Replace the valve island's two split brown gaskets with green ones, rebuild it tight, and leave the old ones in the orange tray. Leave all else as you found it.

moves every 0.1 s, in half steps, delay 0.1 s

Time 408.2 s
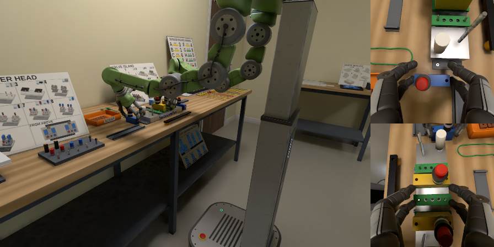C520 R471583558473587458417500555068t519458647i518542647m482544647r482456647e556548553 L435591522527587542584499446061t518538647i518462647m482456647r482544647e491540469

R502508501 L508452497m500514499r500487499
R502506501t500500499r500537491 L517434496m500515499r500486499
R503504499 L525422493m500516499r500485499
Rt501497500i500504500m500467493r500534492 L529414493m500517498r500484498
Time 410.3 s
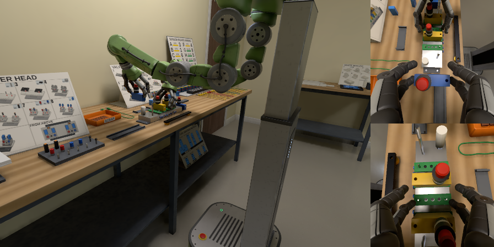C520 R471585558472587459417500555094t519445646i518554647m482545647r482454647e556549553 L445558519528586542584499446061t518539647i518462647m482457647r482543647e497527467

Rm500510499r500492499 Lm500531493r500469493
Rm500507499r500496500 Lm500532493r500468493
Rm500502500r500498500 Lm500532492r500468492
R503498499 Lm500533492r500467492
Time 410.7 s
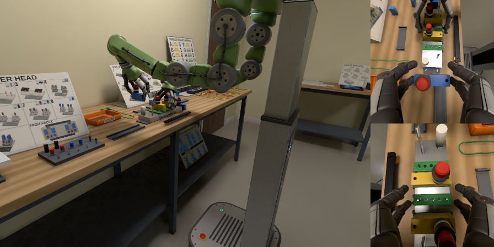C520 R471586559473587458417500555094t519445646i518554647m482555646r482445646e556549553 L445558519528586542584499446061t518539647i518462647m482457647r482543647e497527467

R503494499e497502501 L507494505m500534492r500466492e501492503
R503486499e494498504 L512488514r500466492e504488506
R502472501t500502500i500499500m500498500r500502500e493490506 L517486522m500535491r500465491e507492509
R503454503t500506501i500494501m500493501r500508501e494492504 L523492529m500536491r500464491e508498512
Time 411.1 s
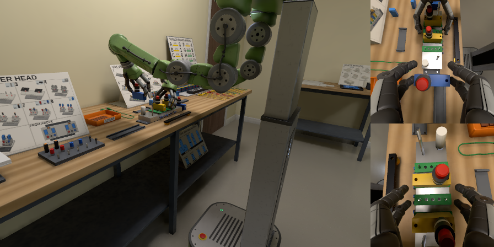C520 R471584558473587459417500555094t519445646i518554647m482555647r482445646e556549553 L446557521528586542584499446061t518539647i518462647m482457647r482543647e498526468

R509440510t500502500i500499500m500498500r500502500 L524496531m500537491r500464491
R519432527t500501500i500498500m500497500r500503500 L524500531m500537490r500463490
R529432545t500504500i500493500m500493500r500507500 L524500531m500538490
R539444557498498499500t500499500i500500499m500499500r500501500 L526502532r500462490
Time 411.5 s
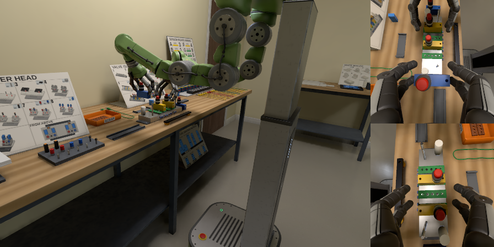C520 R473571563472587459417500555087t519448647i518551647m482551647r482450647e555546555 L451557527528586542584499446061t518539647i518462647m482457647r482543647e500527470

R546456567t500499500m500502500r500497500 L529506536m500539490
R549468570 L533512546r500461490
R548478572500498500500i500502500 L537524552m500540489r500460489
R547486569 L537540552
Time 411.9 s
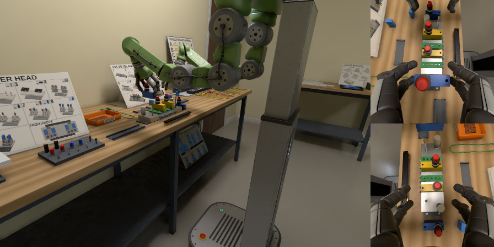C520 R483562577472586458416500555087t519448647i518551646m482551647r482449647e557539561 L457559537528586542584499446061t518539647i518462647m482457647r482543647e502531473

R546496567501498498500m500501500 L531554541m500541489
R545510564501498498500 L519558523r500459489
R538528555 L510552508m500542489
R525544534 L504536500r500458489
